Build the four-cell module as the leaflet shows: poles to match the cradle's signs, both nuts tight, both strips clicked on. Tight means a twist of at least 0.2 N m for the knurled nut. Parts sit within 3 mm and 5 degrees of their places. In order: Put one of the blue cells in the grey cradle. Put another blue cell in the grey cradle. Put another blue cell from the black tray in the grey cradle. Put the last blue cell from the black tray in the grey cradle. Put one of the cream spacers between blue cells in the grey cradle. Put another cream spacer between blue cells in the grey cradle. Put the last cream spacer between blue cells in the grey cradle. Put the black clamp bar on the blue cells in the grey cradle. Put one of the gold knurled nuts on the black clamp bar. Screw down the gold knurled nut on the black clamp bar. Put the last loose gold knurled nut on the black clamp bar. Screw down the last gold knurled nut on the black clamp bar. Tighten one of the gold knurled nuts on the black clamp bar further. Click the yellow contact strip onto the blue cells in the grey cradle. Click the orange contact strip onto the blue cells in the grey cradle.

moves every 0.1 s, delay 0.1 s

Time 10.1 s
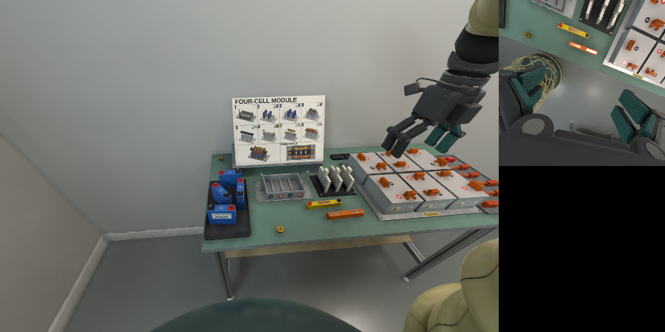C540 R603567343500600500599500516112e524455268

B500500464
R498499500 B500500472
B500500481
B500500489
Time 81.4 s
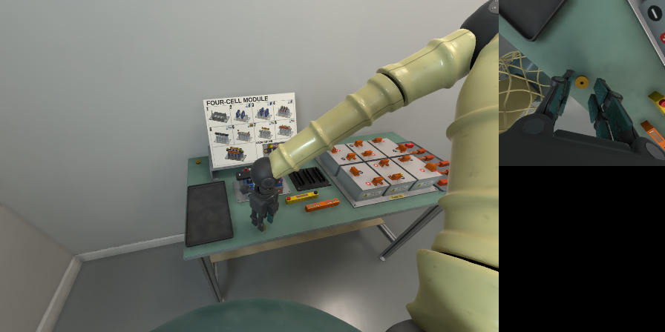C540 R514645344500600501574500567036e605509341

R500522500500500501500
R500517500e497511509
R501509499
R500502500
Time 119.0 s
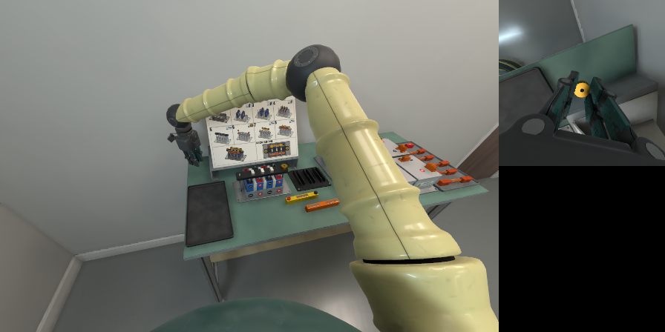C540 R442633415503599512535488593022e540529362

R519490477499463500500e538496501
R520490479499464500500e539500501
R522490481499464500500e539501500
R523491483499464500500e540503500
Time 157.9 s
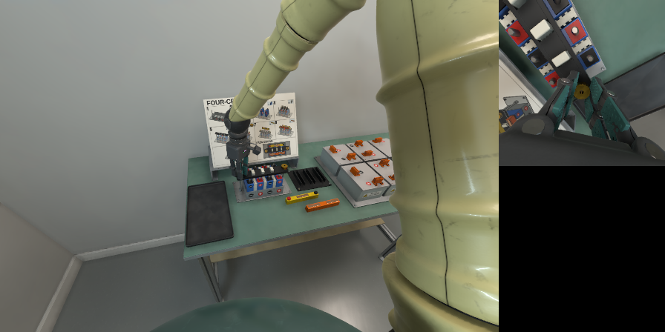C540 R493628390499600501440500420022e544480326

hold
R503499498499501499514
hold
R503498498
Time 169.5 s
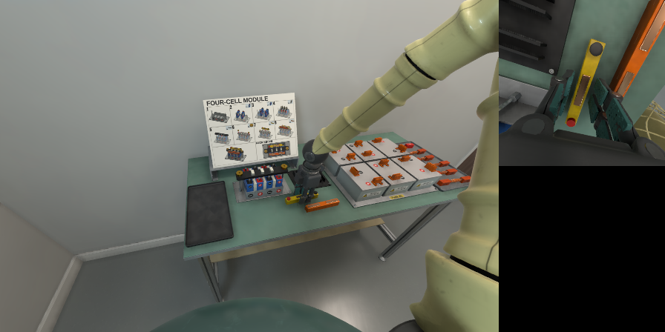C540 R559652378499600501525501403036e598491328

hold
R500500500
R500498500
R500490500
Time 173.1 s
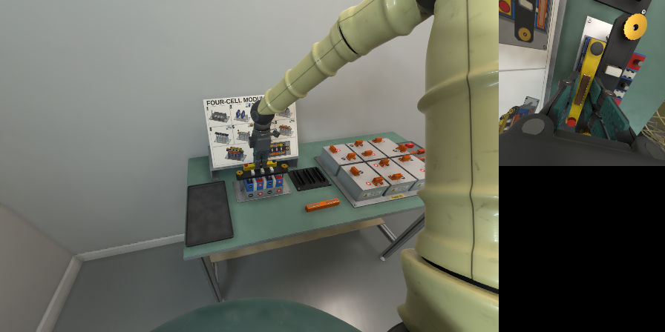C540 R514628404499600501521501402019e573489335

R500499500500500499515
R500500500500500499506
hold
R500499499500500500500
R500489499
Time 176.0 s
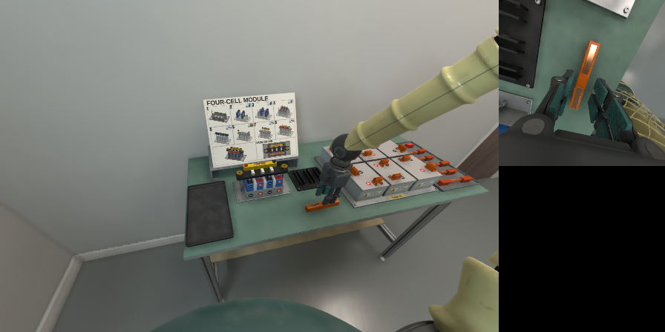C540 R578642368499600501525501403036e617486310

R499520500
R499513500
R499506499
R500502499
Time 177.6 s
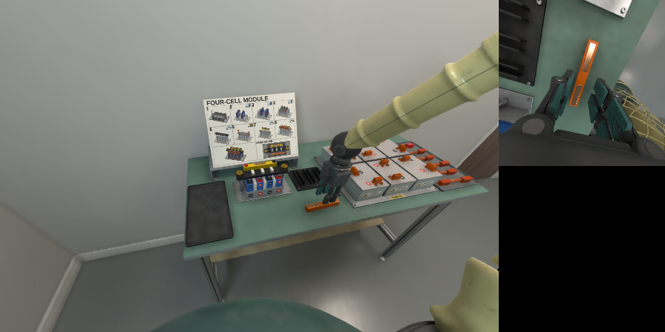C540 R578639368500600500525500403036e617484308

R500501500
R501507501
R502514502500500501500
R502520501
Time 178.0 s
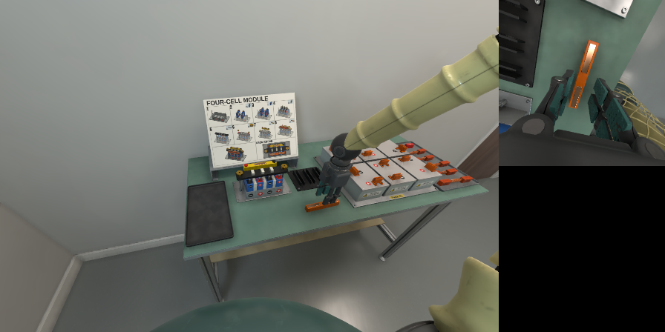C540 R578641368500600500525500403036e617485309

R501524500e494510519
R499520500e493508517
R499513500e494505512
R499506500501501500500e496502505
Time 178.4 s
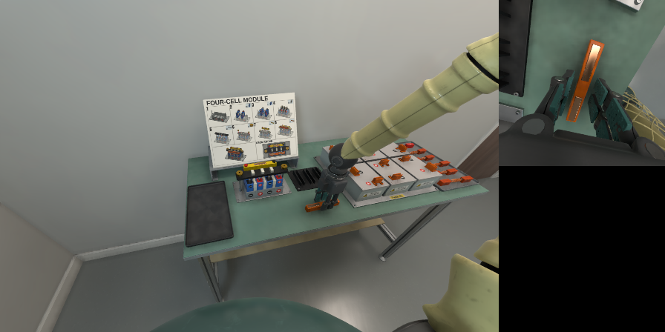C540 R579651368499600500525500403036e615489316

Re499500501
hold
hold
R500493499
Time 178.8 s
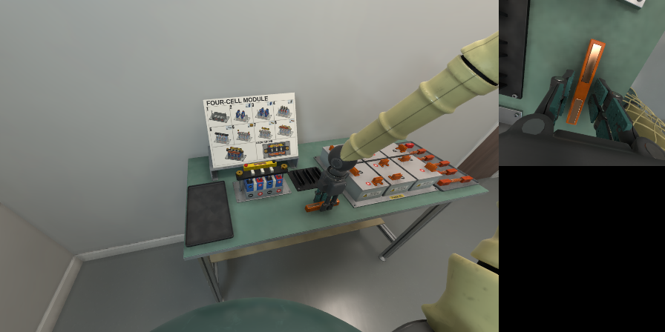C540 R579652368499600501524501403036e614490318

R500485499
R499478499
R497474499500499499500
R497478498499499499500e506492483
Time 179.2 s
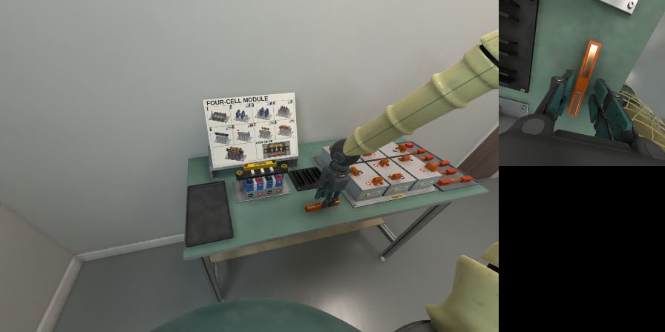C540 R578644368499600501524501403036e616487313

R497485498e506496488
R499493499e503498495
Re500499499
hold
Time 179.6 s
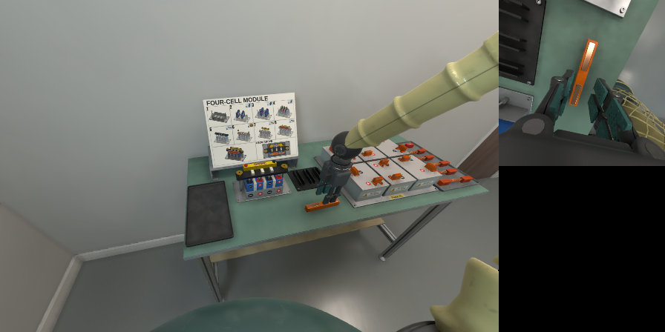C540 R578639368500600500525500403036e617484307

hold
R502506501
R503514502501500500500
R502522502e497510517
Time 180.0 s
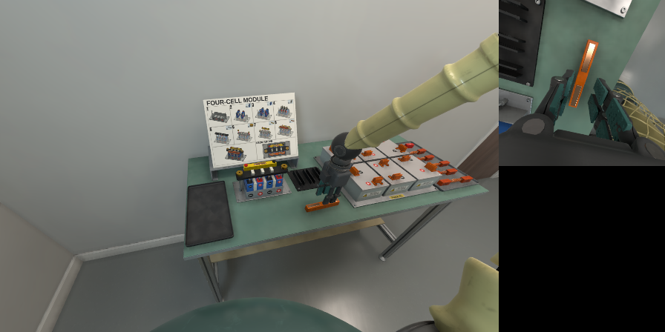C540 R578641368500600500525500403036e617485308

R500525501e496512520
R500521500500500501500e493509517
R499513499e494505512
R499506499e497502506
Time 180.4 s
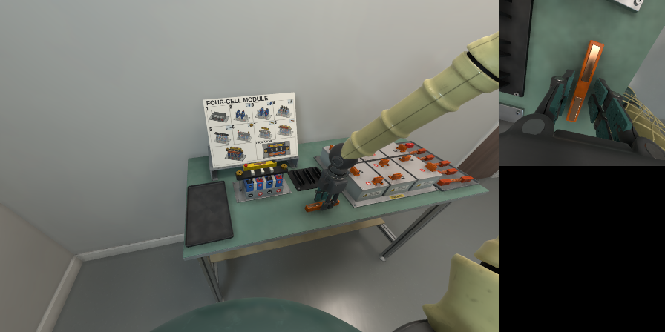C540 R579650368499600500525501403036e614489316

Re498501502
hold
hold
R499493500
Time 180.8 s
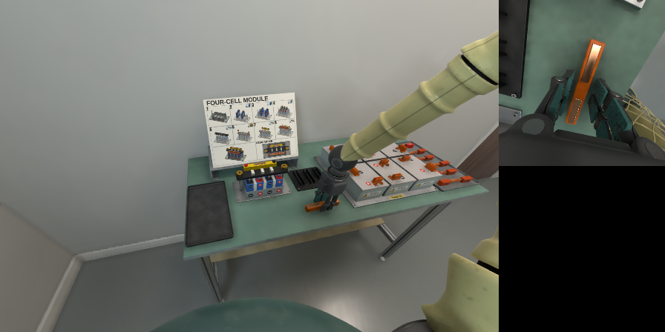C540 R579652368499600501525501403036e614490317

R499485500e506494488
R499478499e508492483
R498476499500501499500e507490481
R497479499
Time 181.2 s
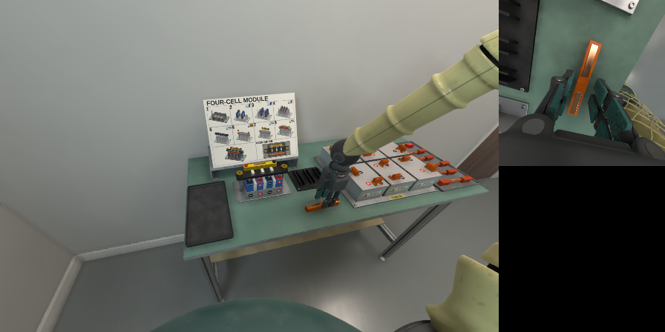C540 R578645368499600501525501403036e616487313

R497485499499500499500
hold
R500498499
R501500499
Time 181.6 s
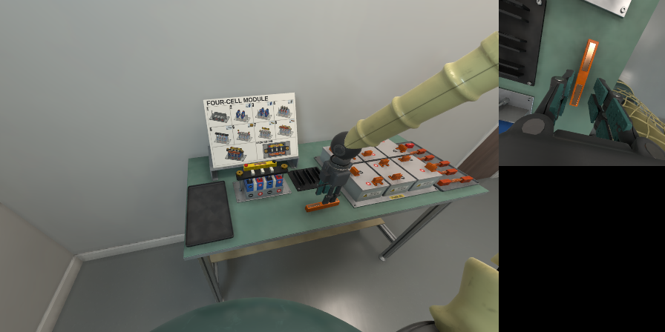C540 R578639368500600500524500403036e617484308

hold
R499501500
R500507501500500501500
R503514502501500501500
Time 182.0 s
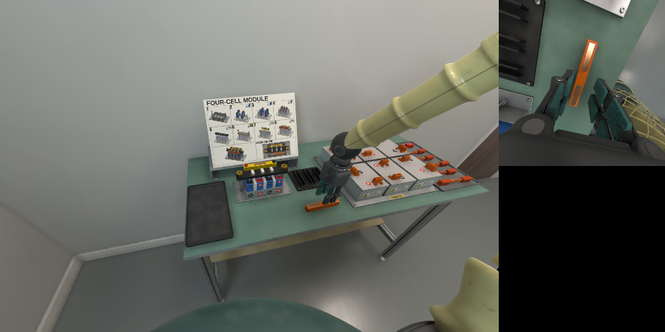C540 R578640368500600500524500403036e617484308

R503521501e497509515
R500524500
R499520500
R499513500
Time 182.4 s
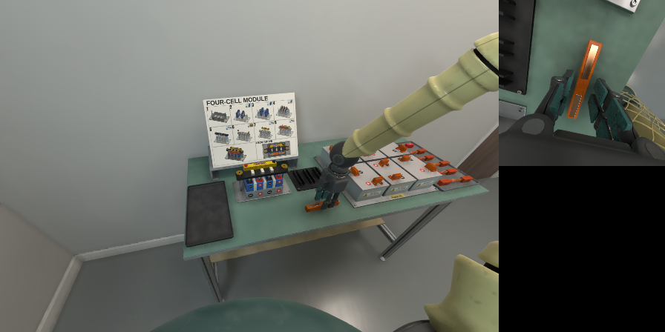C540 R579649368499600501524501403036e615488314

R499506500
R500502499
hold
hold
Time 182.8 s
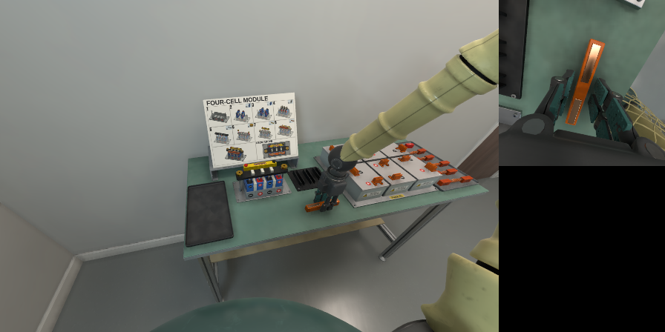C540 R579652368499600501524501403036e613489318

R499492500
R499485500
R499478499e511493482
R498474498e512491478
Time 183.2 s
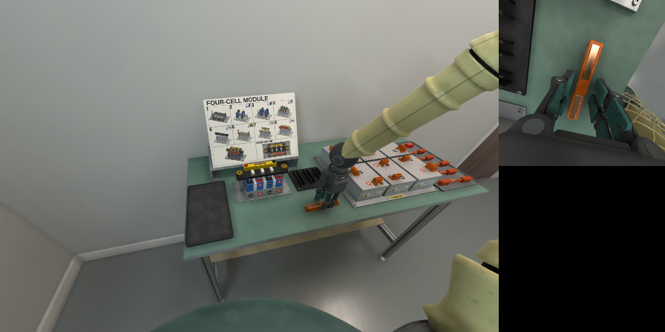C540 R579647368499600501524501403036e614488315

R497478498499500499500e506492483
R497485498e501494490
R498492500
R500497499
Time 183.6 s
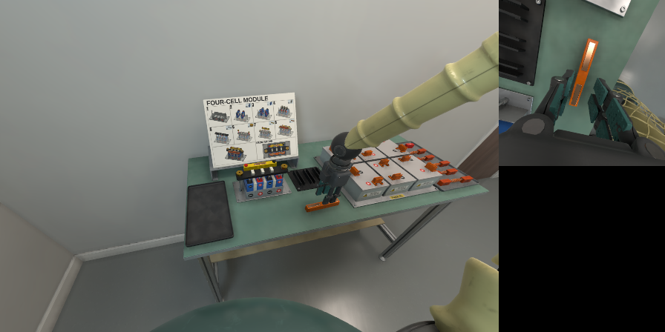C540 R578639367500600500524500403036e617484307

hold
hold
hold
R499500501
R500504501
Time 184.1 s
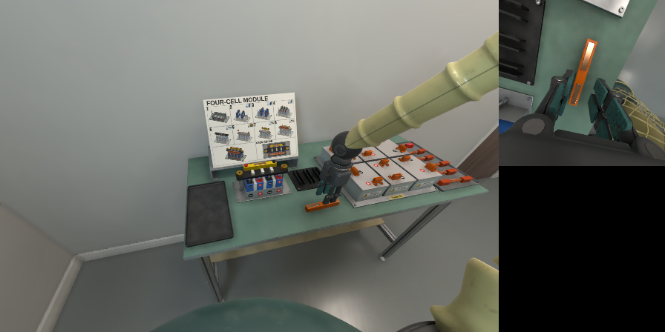C540 R578639367500600500524500403036e617484307

R502511502500500501500
R503518502
R502524502e496511518
R500524501e494511519
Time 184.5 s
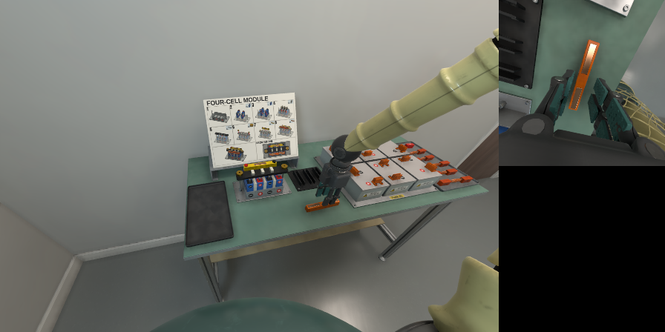C540 R578643368499600500524500403036e617486311

R499518500e494507515
R499509499e495503509
R499503499e498501503
hold
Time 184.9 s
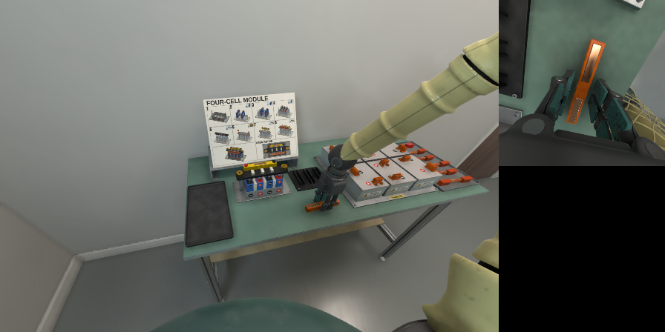C540 R578651368499600500524500403036e615490317

hold
hold
R500493500
R500486500
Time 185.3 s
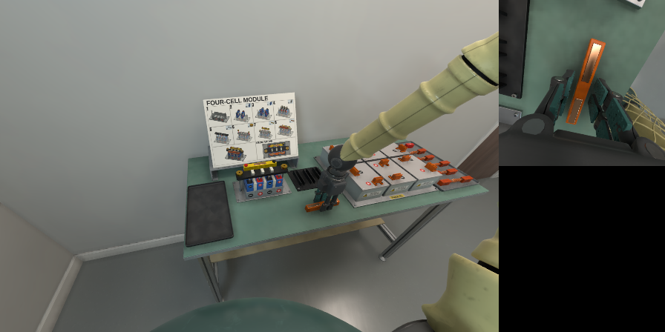C540 R578651368499600500524500403036e614490317

R499479499
R498475499
R497478499500499499500
R497485499e503494490
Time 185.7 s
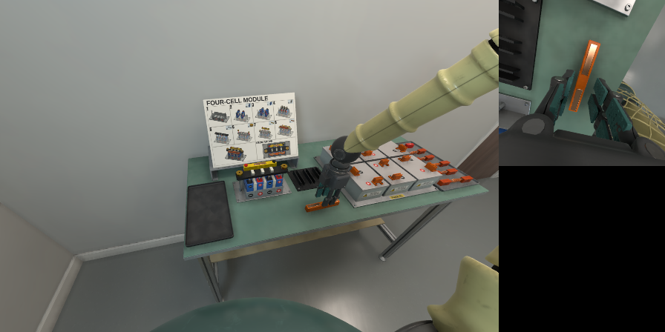C540 R578642368499600501524501403036e617486311

R498493499
hold
hold
R500500500
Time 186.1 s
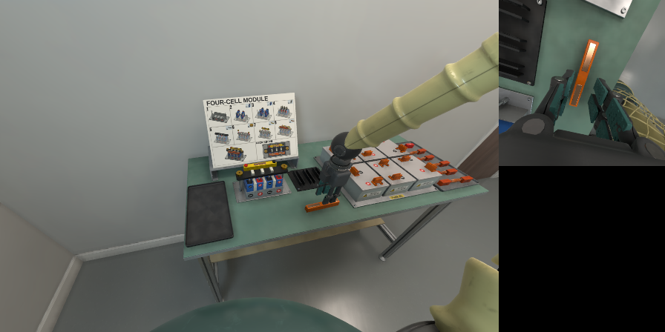C540 R578639368500600500525500403036e617485308

R500500500
R501506501
R503514501500501501500
R502521501
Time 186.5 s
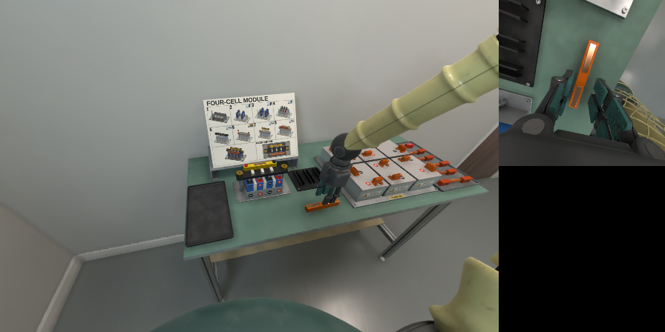C540 R578641368500600500525500403036e617485309

R500524500e493511520
R499520500e493509517
R499513500e494506511
R500506500
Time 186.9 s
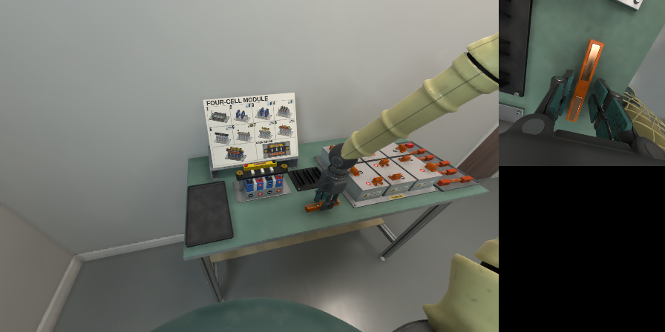C540 R579651368499600500524500403036e615489316

hold
hold
hold
R499500500500500500464
hold
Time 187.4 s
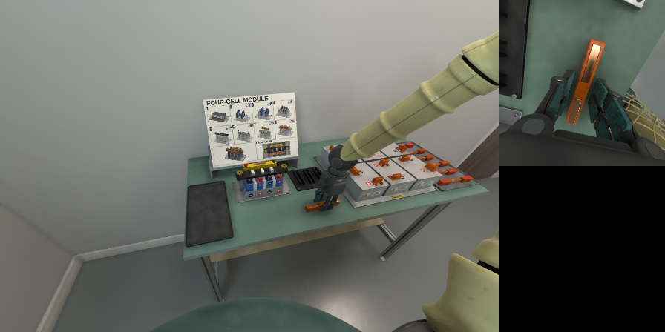C540 R579651368499600500524501403036e614490317

hold
hold
R500498499
R500490499
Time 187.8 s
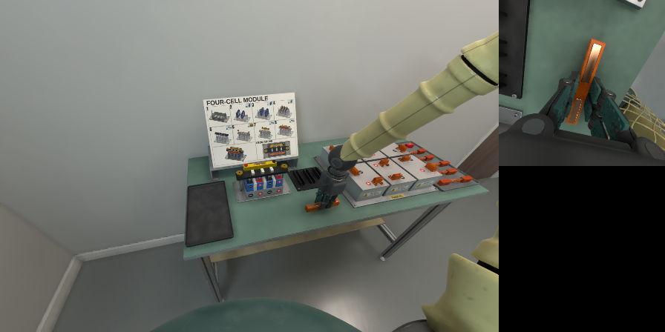C540 R579652368499600500524501403019e614490318

R498480500
R492468502e507488479
R483460505e504486477
R470461509e492486487
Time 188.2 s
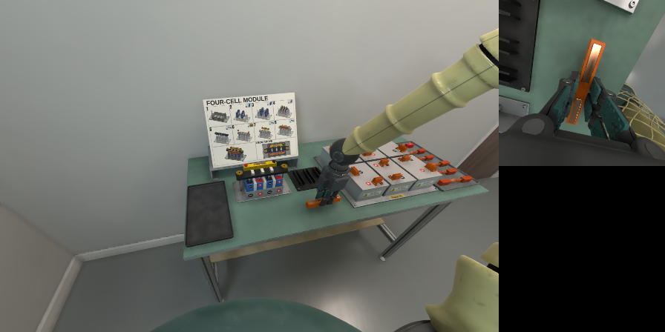C540 R577643369499600501524501403019e616486311

R458468512499501499500e480488500
R451477515e472491511
R447483516500501500500e468494515
R447485516e468496516
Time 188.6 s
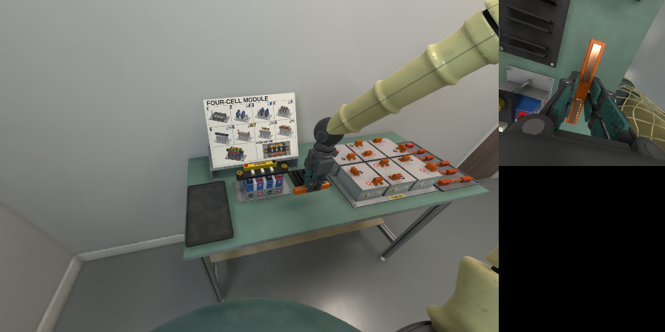C540 R561629374500600500523500403019e608481310

R447484516e467497516
R446484516500501501500e467498515
R445486516e466500515
R450490515e468502515
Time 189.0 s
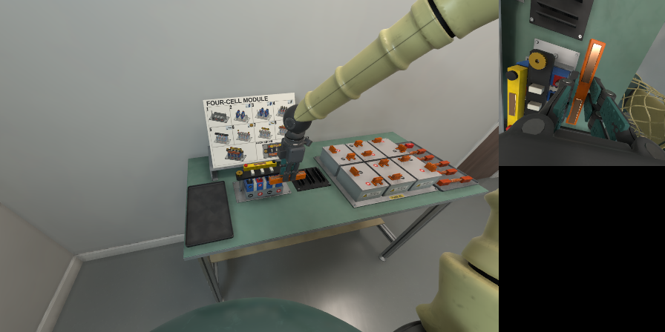C540 R537622381500600500522500402019e592479317

R458496513e471503515
R474506508e480505513
R489513503e489507511
R498509501501501500500e497505506
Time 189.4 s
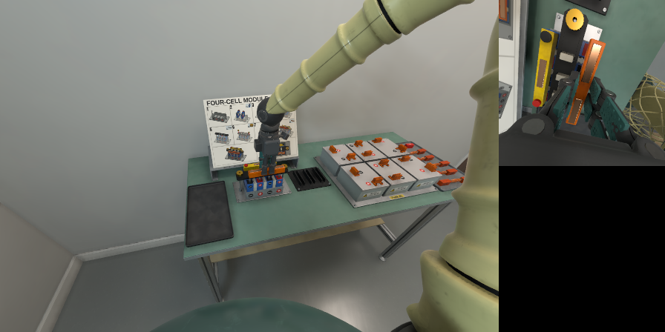C540 R519620386500600499522499402019e579480323

R500503500e500502502
R500500499500500500500e500500501
hold
hold
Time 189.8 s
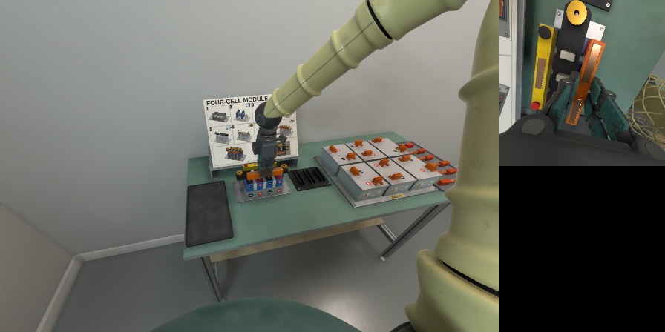C540 R518623386500600500521500402019e578481325

R500503501501500501500
R501506501
R501508501
R500510500
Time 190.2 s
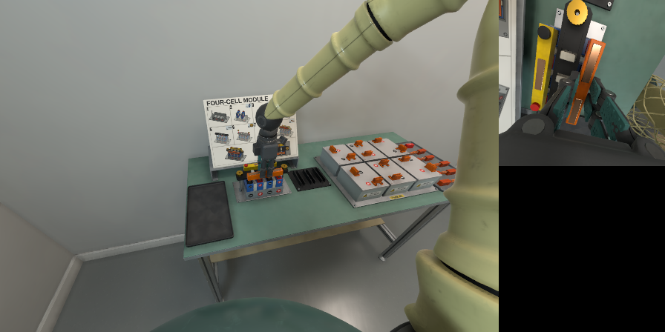C540 R519624387499600501521501402019e578481325

R500510500
R501511500
R501507500
hold
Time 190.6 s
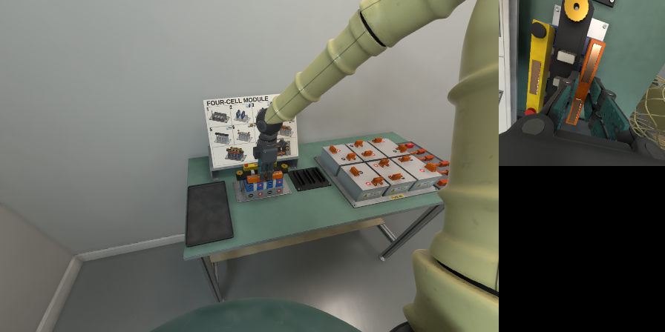C540 R519628387499600501521501402020e577483328

R501505501
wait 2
R501502501
R500498501
hold
